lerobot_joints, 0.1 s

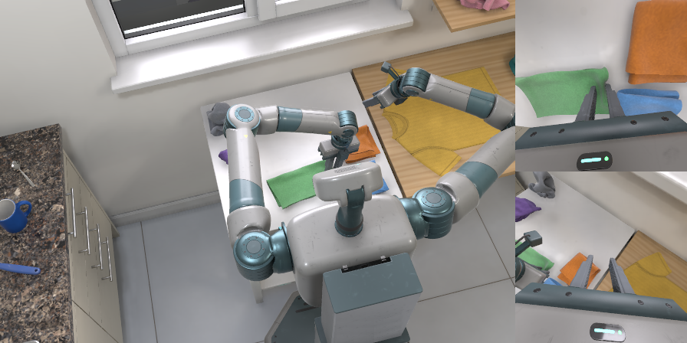R joints 76 64 -67 124 -107 71 30, 612 -274 970, 50 29 -82, 50 -87 0, 40. L joints 91 -3 -106 96 -89 82 106, 475 -97 796, -2 16 -99, 12 -98 -16, 22. Torso joints 638. Base. Camera -530 254 2536, 52 -5 -85, -22 -97 -8
{"right_j1.pos": 75.7, "right_j2.pos": 64.0, "right_j3.pos": -66.6, "right_j4.pos": 124.1, "right_j5.pos": -106.5, "right_j6.pos": 71.3, "right_j7.pos": 30.2, "right_grip.pos": 31, "left_j1.pos": 90.8, "left_j2.pos": -2.8, "left_j3.pos": -106.5, "left_j4.pos": 96.4, "left_j5.pos": -88.6, "left_j6.pos": 82.2, "left_j7.pos": 105.7, "left_grip.pos": 18, "t1.pos": 637.5, "forward.pos": 0.0, "left.pos": 0.0, "turn_left.pos": 0.0}

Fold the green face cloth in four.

{"right_j1.pos": 75.7, "right_j2.pos": 64.0, "right_j3.pos": -66.6, "right_j4.pos": 124.0, "right_j5.pos": -106.5, "right_j6.pos": 71.3, "right_j7.pos": 30.1, "right_grip.pos": 31, "left_j1.pos": 90.7, "left_j2.pos": -2.8, "left_j3.pos": -106.6, "left_j4.pos": 96.3, "left_j5.pos": -88.6, "left_j6.pos": 82.1, "left_j7.pos": 105.7, "left_grip.pos": 14, "t1.pos": 637.3, "forward.pos": 0.0, "left.pos": 0.0, "turn_left.pos": 0.0}
